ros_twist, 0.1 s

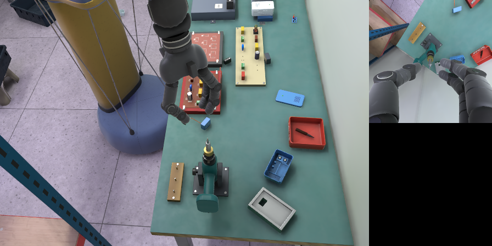R 805 -418 1090, 22 -11 -97, 37 93 -2, 40, tips 0 -32 177, 15 31 178, -15 30 178. Base. Camera 1122 -799 1712, -41 43 -80, 81 57 -10

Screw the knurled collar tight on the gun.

twist: {linear: {x: -0.043, y: 0.032, z: 0.024}, angular: {x: -0.08, y: -0.22, z: -0.22}}
gripper: {position: 0.040}
thumb: {thumb_x: 0.000, thumb_y: 0.000, thumb_z: 0.000}
index: {index_x: 0.000, index_y: 0.000, index_z: 0.000}
middle: {middle_x: 0.000, middle_y: 0.000, middle_z: 0.000}
cmd_vel: {linear: {x: 0.000, y: 0.000}, angular: {z: 0.00}}
